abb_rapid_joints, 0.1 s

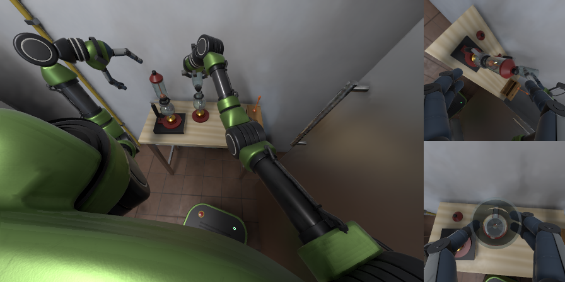R joints -41 65 52 29 -76 94, 689 336 312, 55 21 -81, 43 -90 5, 50, tips 0 -33 144, 12 34 146, -12 35 147. L joints 59 42 117 81 -104 153, 474 521 411, 52 -20 -83, 70 -45 55, 108, tips 0 63 145, 12 -62 147, -12 -61 147. Torso joints 501. Camera 98 28 751, 49 18 -85, 36 -93 0
T_ROB_R: MoveAbsJ [-40.7,64.8,52.0,29.0,-76.3,94.4], vmax, fine, tool0;
T_ROB_R: g_MoveTo 50.0;
T_ROB_R: Set_thumb [0.0,-32.7,144.3];
T_ROB_R: Set_index [11.5,34.1,146.5];
T_ROB_R: Set_middle [-11.5,34.5,146.6];
T_ROB_L: MoveAbsJ [59.0,42.4,117.3,81.1,-104.0,153.2], vmax, fine, tool0;
T_ROB_L: g_MoveTo 107.8;
T_ROB_L: Set_thumb [0.0,63.2,145.2];
T_ROB_L: Set_index [11.5,-62.0,146.8];
T_ROB_L: Set_middle [-11.5,-61.4,146.7];
Set_torso [500.6];

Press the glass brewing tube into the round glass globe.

T_ROB_R: MoveAbsJ [-40.7,62.6,51.8,29.3,-74.0,93.1], vmax, fine, tool0;
T_ROB_R: g_MoveTo 35.3;
T_ROB_R: Set_thumb [0.0,2.8,130.1];
T_ROB_R: Set_index [11.5,2.2,136.5];
T_ROB_R: Set_middle [-11.5,1.6,136.5];
T_ROB_L: Set_thumb [0.0,63.4,145.1];
T_ROB_L: Set_index [11.5,-62.4,146.7];
T_ROB_L: Set_middle [-11.5,-61.8,146.6];
